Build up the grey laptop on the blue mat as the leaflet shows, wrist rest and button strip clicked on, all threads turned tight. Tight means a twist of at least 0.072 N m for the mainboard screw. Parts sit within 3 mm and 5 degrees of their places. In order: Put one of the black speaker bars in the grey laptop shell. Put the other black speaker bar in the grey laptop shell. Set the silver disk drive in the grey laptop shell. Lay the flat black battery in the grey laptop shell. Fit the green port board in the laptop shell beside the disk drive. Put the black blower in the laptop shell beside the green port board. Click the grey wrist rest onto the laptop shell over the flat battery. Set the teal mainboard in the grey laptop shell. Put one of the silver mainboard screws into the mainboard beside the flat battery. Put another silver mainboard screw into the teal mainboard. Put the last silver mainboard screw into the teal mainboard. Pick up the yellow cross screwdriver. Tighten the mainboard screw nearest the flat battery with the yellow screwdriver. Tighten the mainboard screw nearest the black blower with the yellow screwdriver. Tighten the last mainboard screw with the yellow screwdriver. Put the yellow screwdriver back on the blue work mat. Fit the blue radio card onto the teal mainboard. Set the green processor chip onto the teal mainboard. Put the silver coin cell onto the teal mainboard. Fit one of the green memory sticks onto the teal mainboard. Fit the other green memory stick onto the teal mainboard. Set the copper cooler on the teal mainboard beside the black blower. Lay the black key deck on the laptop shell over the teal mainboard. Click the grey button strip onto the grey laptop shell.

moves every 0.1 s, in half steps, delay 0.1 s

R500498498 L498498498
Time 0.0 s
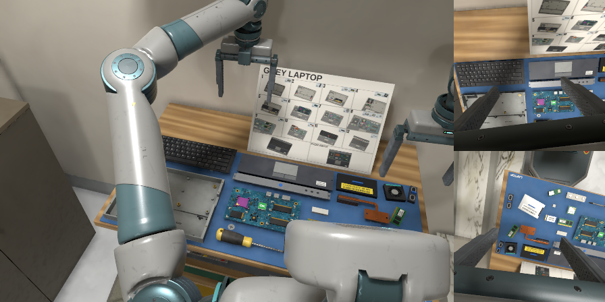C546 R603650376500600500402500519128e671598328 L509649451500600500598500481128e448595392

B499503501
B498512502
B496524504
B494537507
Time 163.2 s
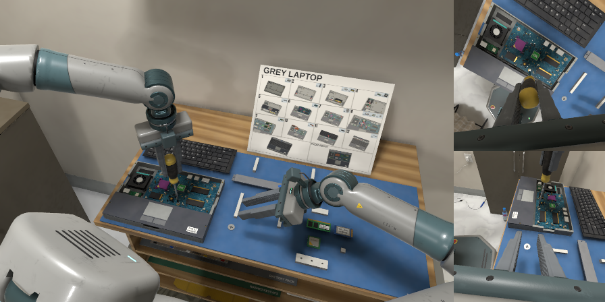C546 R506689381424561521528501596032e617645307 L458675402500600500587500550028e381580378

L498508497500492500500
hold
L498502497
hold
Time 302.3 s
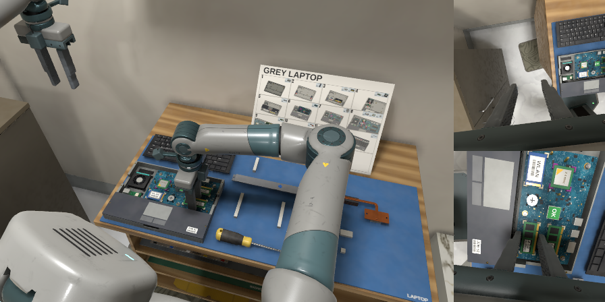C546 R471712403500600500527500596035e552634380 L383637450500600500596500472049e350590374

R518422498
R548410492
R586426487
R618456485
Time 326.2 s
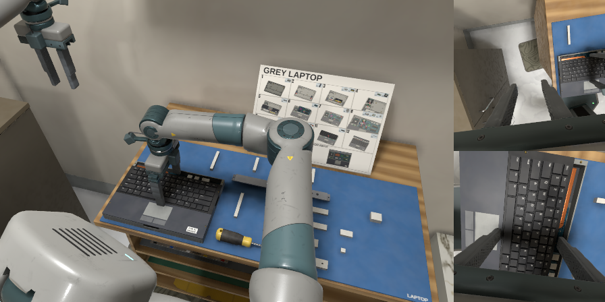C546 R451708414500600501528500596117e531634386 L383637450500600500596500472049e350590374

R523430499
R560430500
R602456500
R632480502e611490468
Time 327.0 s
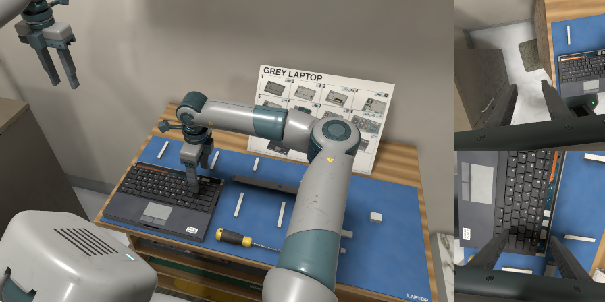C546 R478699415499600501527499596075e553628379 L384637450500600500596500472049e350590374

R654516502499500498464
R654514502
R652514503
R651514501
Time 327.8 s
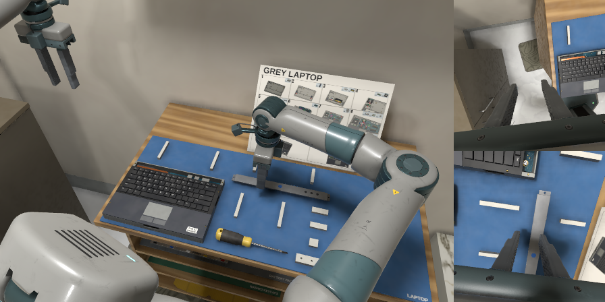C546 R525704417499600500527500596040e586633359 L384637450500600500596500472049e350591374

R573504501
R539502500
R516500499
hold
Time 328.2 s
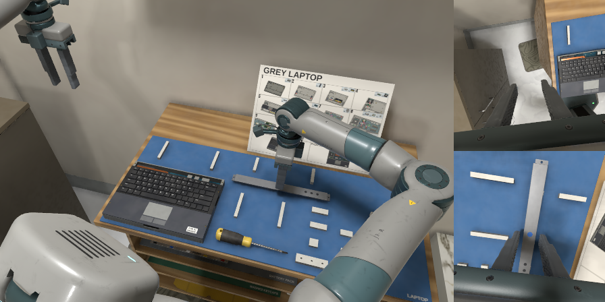C546 R537705417500600500527500596040e593634352 L384637450500600500596500472049e350591374

hold
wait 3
R497498499
R496498501
hold
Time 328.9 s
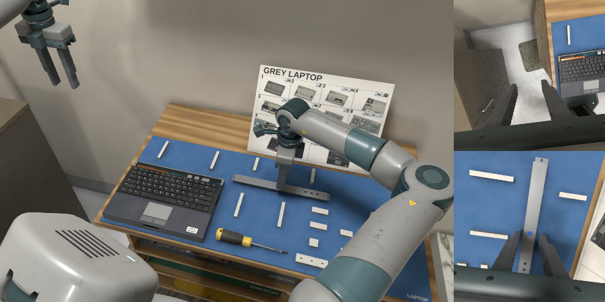C546 R538705417500600500527500596040e593634352 L384637450500600500596500472049e350591374

hold
hold
hold
R499514498
R498528497
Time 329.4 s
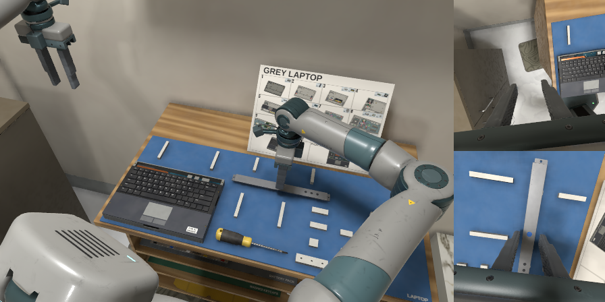C546 R537705418500600500527500596040e593634352 L384637450500600500596500472049e350591374

R499538496
R501536497
R501524497
hold
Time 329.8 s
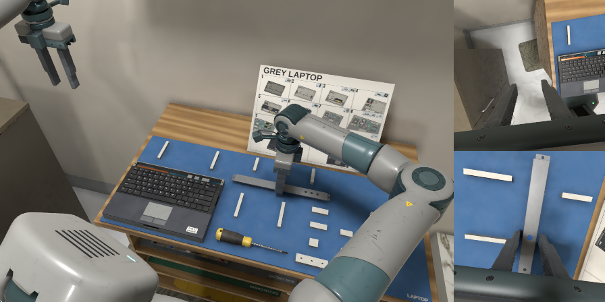C546 R537711418500600500527500596040e593636353 L384637450500600500596500472049e350591374

hold
hold
R499498498500500500481
hold
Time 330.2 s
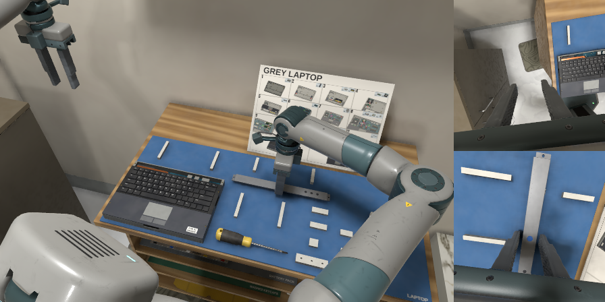C546 R537712418500600500527500596038e593637353 L384637450500600500596500472049e350591374

hold
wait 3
R499466498500500500504
R494434499
R471406503
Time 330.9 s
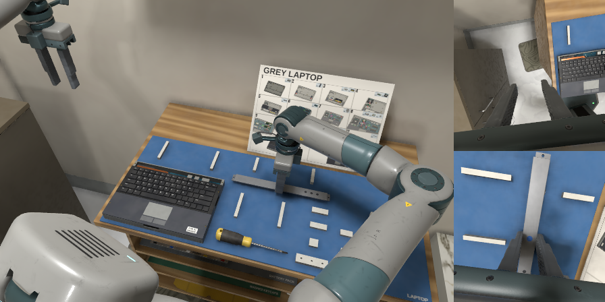C546 R537711418500600500527500596028e593637353 L384637450500600500596500472049e350591374

R442404508
R404434512e439460556
R377470519
R359498521
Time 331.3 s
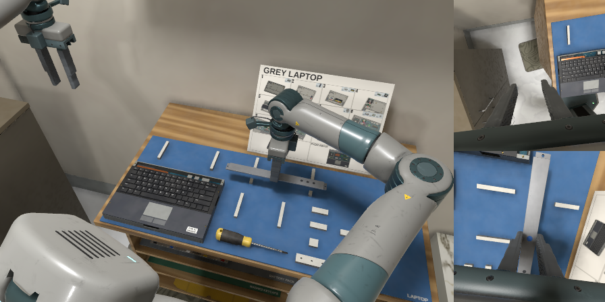C546 R530698419500600500528500596028e589631356 L384636449500600500596500472049e350591374

R353512523
R350514522
R352514521
R350514522
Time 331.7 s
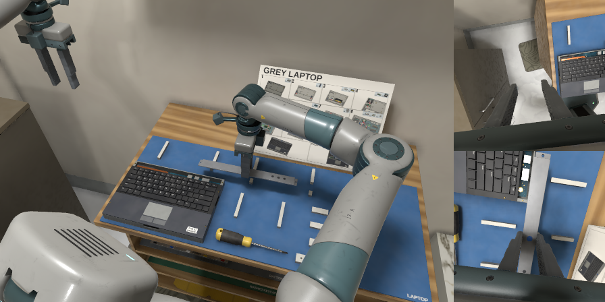C546 R508698422500600500528500596028e574629368 L384637450500600500596500472049e350591374

R353516523
R352516524e374510560
R353516523e369508553
R355516522e363506548
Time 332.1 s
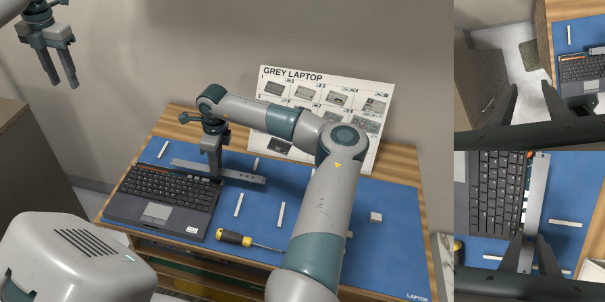C546 R484701426500600500528500596028e555631379 L384637450500600500596500472049e350590374

R360516518
R383512517
R410508513
R447504507
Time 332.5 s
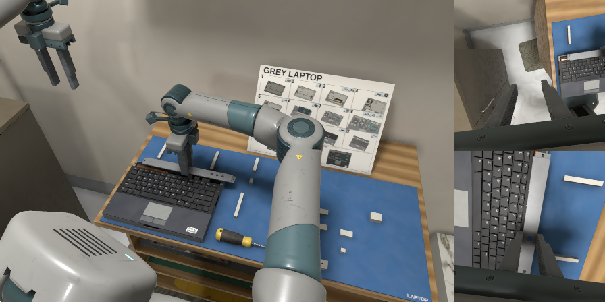C546 R462704429501600500527500596028e534632385 L383637450500600500596500472049e350591374

hold
hold
hold
hold
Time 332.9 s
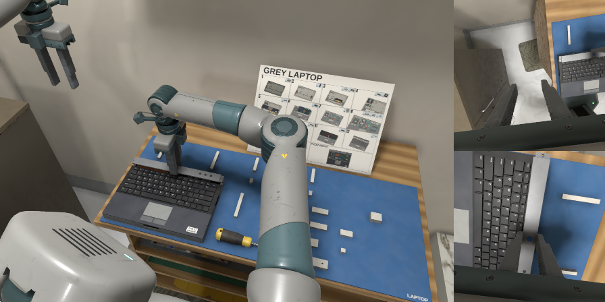C546 R455704431500600500528500596028e528632386 L383637450500600500596500472049e350590374

hold
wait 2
R505498497
hold
hold
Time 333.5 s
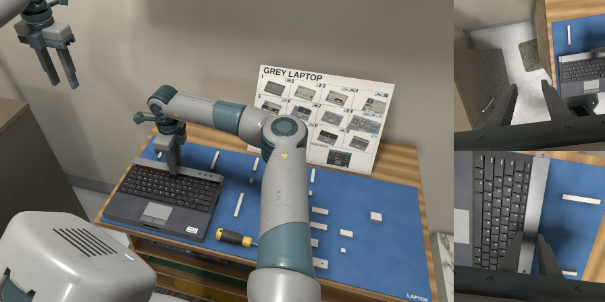C546 R455704431500600500527500596028e528632386 L383637450500600500596500472049e350590374

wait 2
R501504497
R501512497
R501516497
R503516498
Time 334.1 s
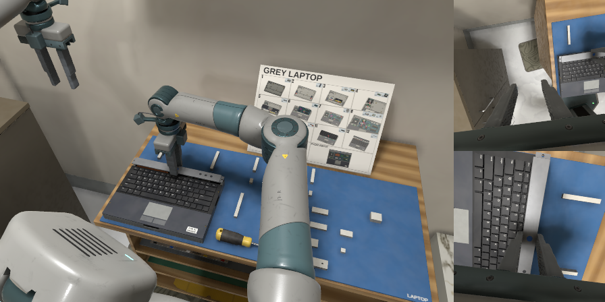C546 R455705430500600500527500596028e528633386 L383637450500600500596500472049e350590374

hold
R503504498
hold
R501500497498500501500
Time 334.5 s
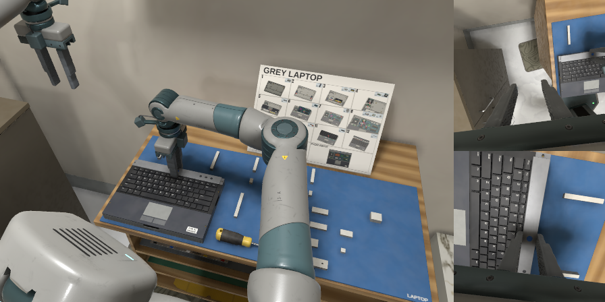C546 R455707430500600500527499596028e528634386 L383637450500600500596500472049e350590374

hold
hold
R501500497498500501510
R501500497498500501506
hold
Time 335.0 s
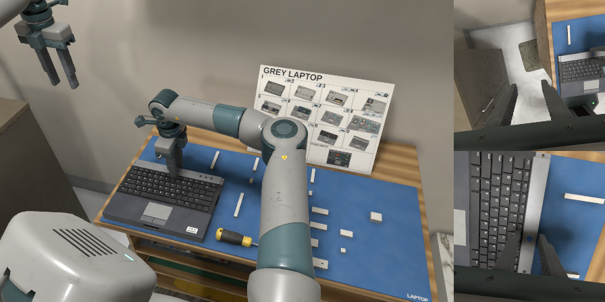C546 R455708430500600500528500596038e528634386 L383637450500600500596500472049e350590374

hold
R503494498
R503486498
R497480499
R487482502
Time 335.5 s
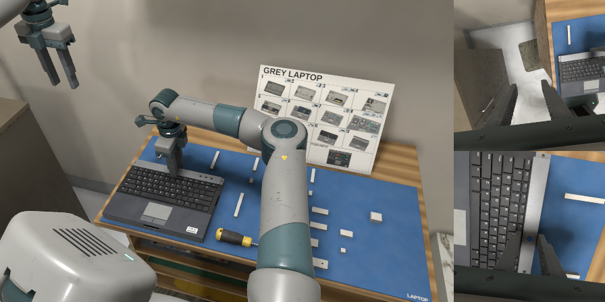C546 R455707431500600500528500596034e528634386 L383637450500600500596500472049e350590374

R477488506
R471492508
R475496510
hold
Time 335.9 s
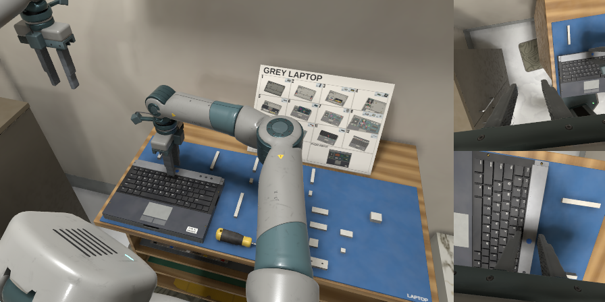C546 R452705431500600499528501596034e525633387 L383637450500600500596500472049e350590374

R494498502
hold
R501498497500500500466
hold
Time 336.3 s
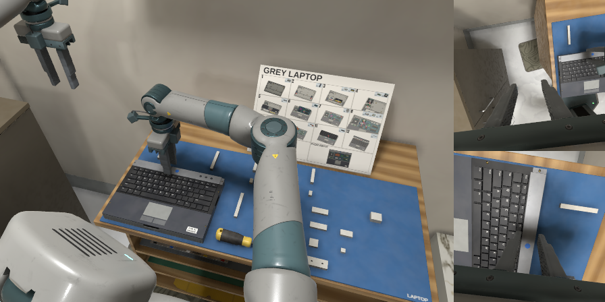C546 R450705432500600499528501596034e522633387 L383637450500600500596500472049e350590374

hold
hold
R502500499
R502504499
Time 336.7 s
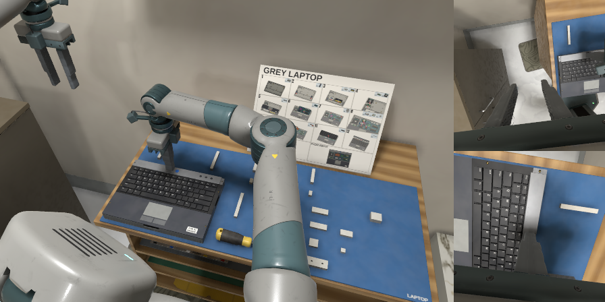C546 R450705432500600499528501596000e522633387 L383637450500600500596500472049e350590374

R502508499
R503510498
R503508498
hold
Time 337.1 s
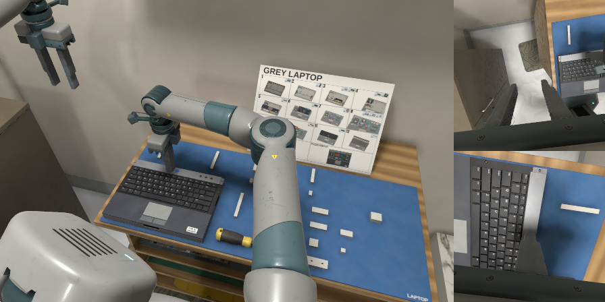C546 R450707432500600499528501596000e522634387 L383637450500600500596500472049e350590374

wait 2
R501508497
R501514497
R501522497
R501528497
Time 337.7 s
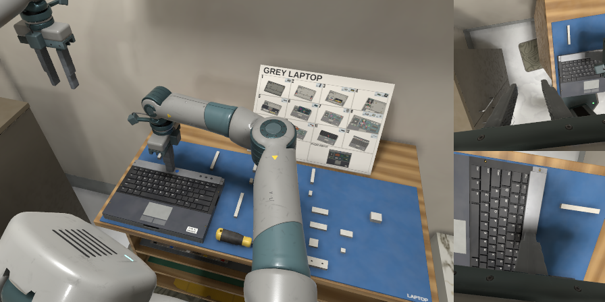C546 R450707432500600500528500596000e522634387 L383636449500600500596500472049e350590374

hold
hold
hold
hold
hold
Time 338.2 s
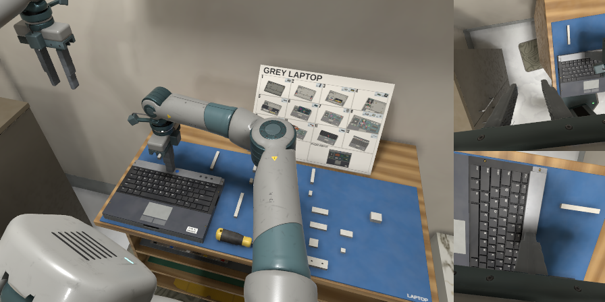C546 R450707432500600500528500596000e522635387 L384637449500600500596500472049e350591374

R501494497
R504458495500500500540
R509416484500500500540
R520378469501500502540
R538372442501500502530
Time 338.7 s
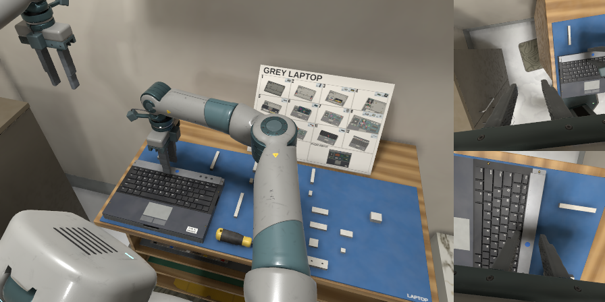C546 R450701432500600500527500596054e523632387 L383637450500600499596500472049e350591374

R557384420500500500500
R568400408
R572410403
R564424413
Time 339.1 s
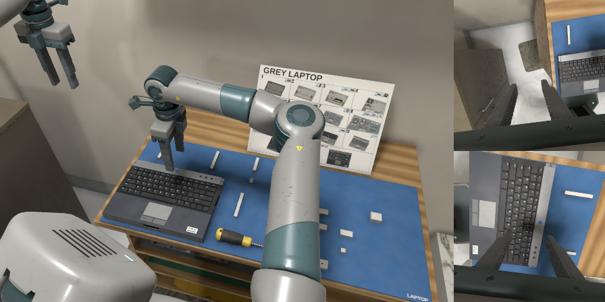C546 R459683420500600501527499596070e534621384 L384636449500600500596500472049e350590374

R552438428
R535460452
hold
hold
